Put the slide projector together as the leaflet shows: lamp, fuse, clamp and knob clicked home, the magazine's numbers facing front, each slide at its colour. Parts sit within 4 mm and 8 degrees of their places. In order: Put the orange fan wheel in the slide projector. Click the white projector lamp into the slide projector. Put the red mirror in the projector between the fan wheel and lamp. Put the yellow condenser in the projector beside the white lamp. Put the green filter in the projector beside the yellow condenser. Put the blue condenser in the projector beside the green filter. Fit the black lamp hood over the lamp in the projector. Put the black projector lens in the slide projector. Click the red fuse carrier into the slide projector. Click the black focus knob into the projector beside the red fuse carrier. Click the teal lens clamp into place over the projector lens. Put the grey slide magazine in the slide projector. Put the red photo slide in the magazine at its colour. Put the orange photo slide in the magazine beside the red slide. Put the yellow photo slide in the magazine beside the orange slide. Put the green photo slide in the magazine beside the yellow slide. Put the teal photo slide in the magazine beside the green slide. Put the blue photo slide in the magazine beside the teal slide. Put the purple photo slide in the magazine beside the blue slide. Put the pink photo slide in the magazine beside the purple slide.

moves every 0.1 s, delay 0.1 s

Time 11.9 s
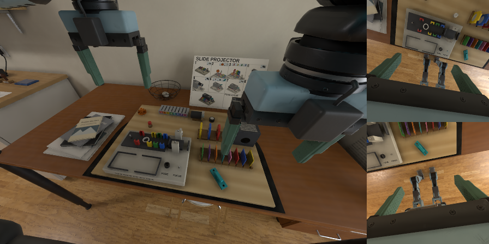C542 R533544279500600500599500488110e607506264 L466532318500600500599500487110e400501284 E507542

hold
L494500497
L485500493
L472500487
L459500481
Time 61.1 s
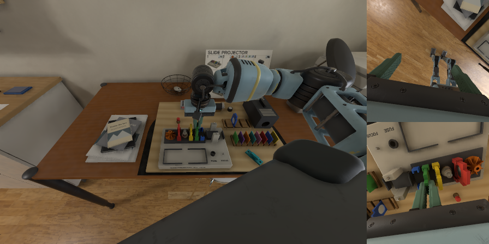C547 R515601336500600499400500497007e591546323 L402533265500600500591500541110e370514203 E476547

hold
hold
R500506500
R500508500e501500500
R500508500
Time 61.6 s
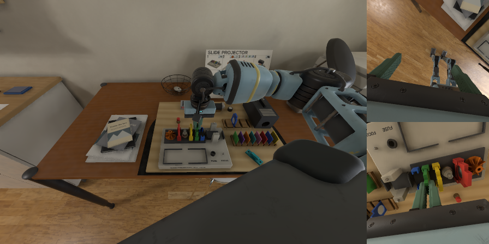C547 R515602336500600500400500497007e591546323 L402533265500600500591500541110e370514203 E476547

R500508500
hold
hold
R500505500
R500501500
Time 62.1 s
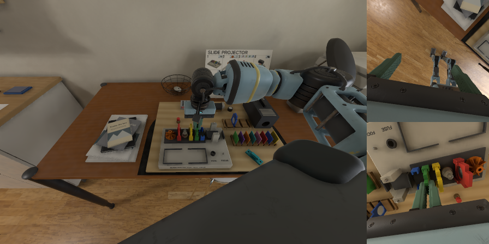C547 R515602337500600500400500497007e591545323 L402532265500600500591500541110e370514203 E476547

hold
hold
hold
hold
R500501500500500500509
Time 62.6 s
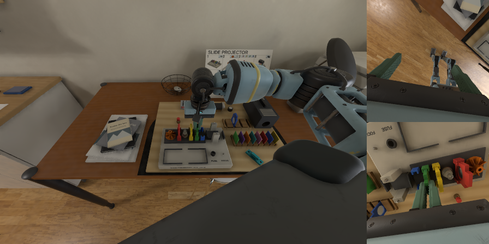C547 R515602336500600500400500497007e591545323 L402532265500600500591500541110e370513203 E476547

hold
hold
hold
R500497501
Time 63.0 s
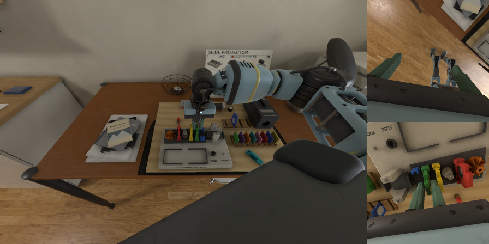C547 R515602336500600500400500497016e591545323 L402532265500600500591500541110e370513203 E476547

R500488501
R505479503
R523480511499501500500
R543485522
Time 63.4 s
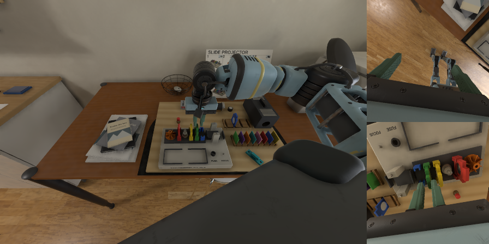C547 R517596337500600500400500497016e592544323 L402532265500600500591500541110e370513203 E476547

R555496527
R558505529
R558510529e533501479
R557512529e528500480
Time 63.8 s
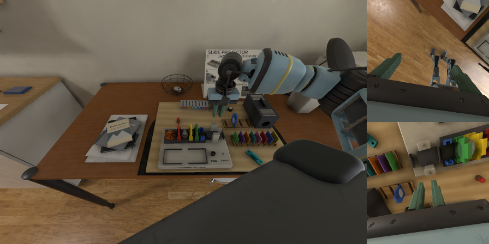C547 R541595349499600499400499498016e607543315 L402532265500600500591500541110e370513203 E476547

R557513529501501499500e523502482
R553515526e518503485
R539520518
R521524510
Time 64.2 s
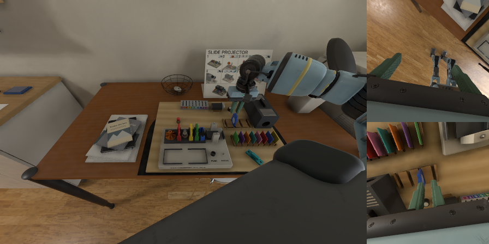C547 R565602361500600499400500499016e618544307 L402532265500600500591500541110e370513203 E476547

R508524504
R502520501
R499511500
R499504500
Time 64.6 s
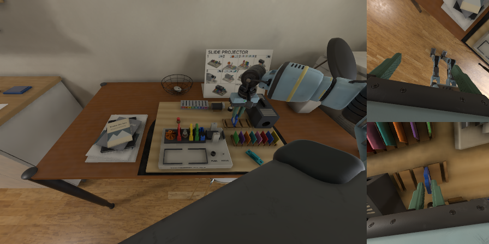C547 R568611363500600500400500499016e619547306 L402532264500600500591500541110e370513203 E476547

hold
R500500500
R500500500500500500494
hold
R500500500500500500497
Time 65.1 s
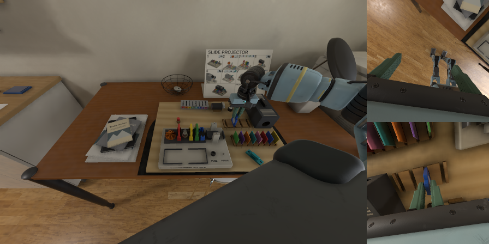C547 R568611363500600500400500499010e619547306 L402532264500600500591500541110e370513203 E476547

hold
R500498500500500500497
R500490500
R498480499
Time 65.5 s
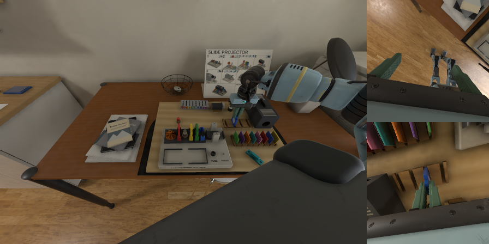C547 R568611363500600500400500499007e619547306 L402532264500600500591500541110e370513203 E476547

R486470493
R473463486499500500500
R461462480497499500500
R455465476496500500500e482488515
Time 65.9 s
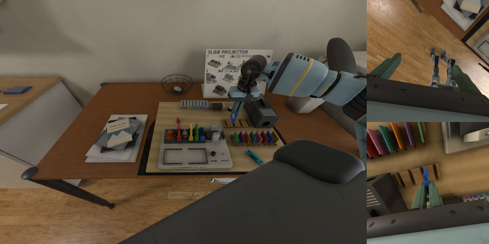C547 R562599360500600499400500499007e618544307 L402532264500600500591500541110e370513203 E476547

R452467474496500500500e476487518
R451470472496500500500e472487519
R448481471496499500500
R447494471496499500500
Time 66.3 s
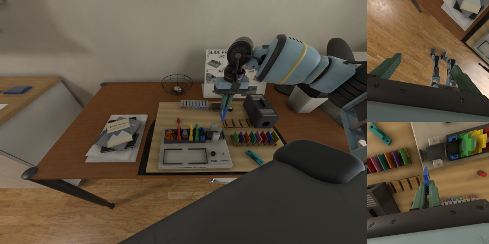C547 R542584348500600494400500498007e608539314 L402532265500600500591500541110e370513203 E476547

R457509476
R471521483498500501500
R486525492
R496523498
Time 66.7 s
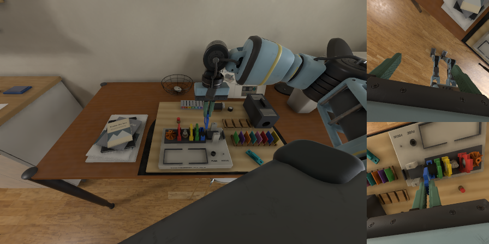C547 R523586338501599490400500498007e596540321 L402532265500600500591500541110e370513203 E476547

R500514500
hold
hold
hold
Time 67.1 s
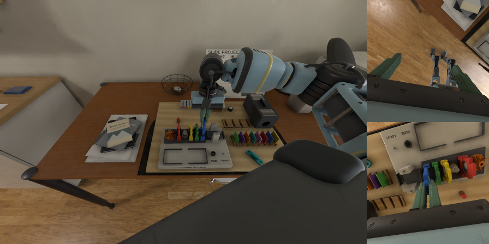C547 R522593337500599489400500498007e596542321 L402532265500600500591500541110e370513203 E476547

R500502500
R500505499
R500506499
R500505500
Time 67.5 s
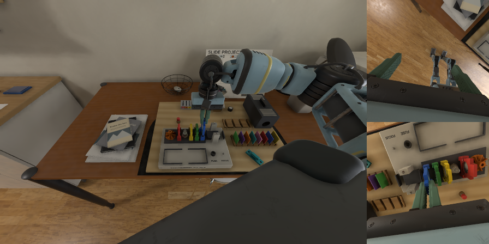C547 R522594337500599489400500498007e596543321 L402532265500600500591500541110e370513203 E476547

R500504502
R500503504
R500503502
R500504501501500500500
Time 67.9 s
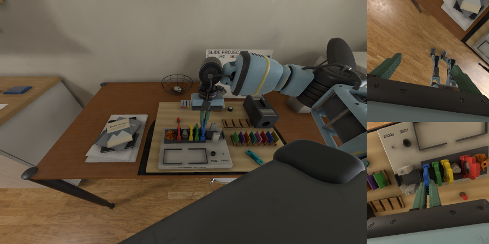C547 R522596338500599489400500498007e595544321 L402532265500600500591500541110e370513203 E476547

R500508498505500500500
R500511496508500500500
R500512496507500500500
R500511497504500501500
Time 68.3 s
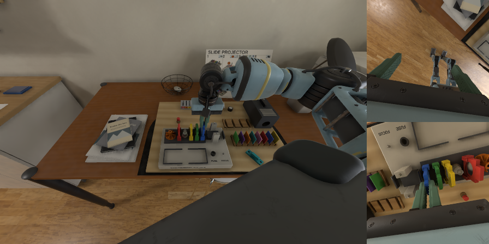C547 R522600336500600496400500498007e596545321 L402532265500600500591500541110e370513203 E476547

R500507498
R500502499501500500500
hold
hold
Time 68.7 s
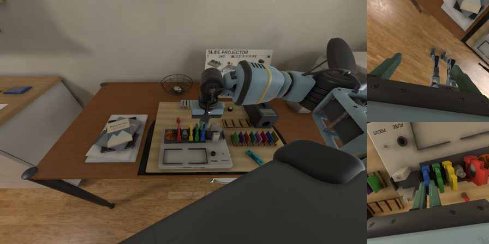C547 R522602336500600500400500498007e597546320 L402532265500600500591500541110e370513203 E476547

R500500500499500500509
hold
hold
hold
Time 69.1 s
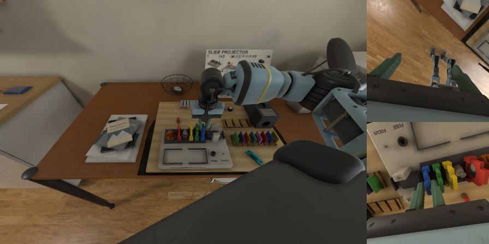C547 R522602336500600499400500498016e597546320 L402532265500600500591500541110e370513203 E476547

R500499500e500495500
R500490500
R503480502
R519476510
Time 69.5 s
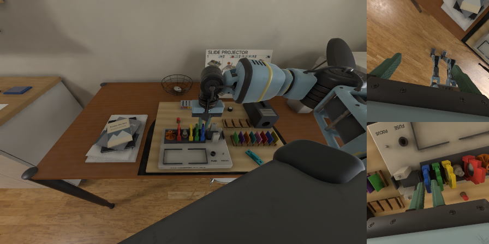C547 R522599336500600499400500498016e597544320 L402532265500600500591500541110e370514203 E476547

R537477520
R549486525
R553496527501501499500
R555500529
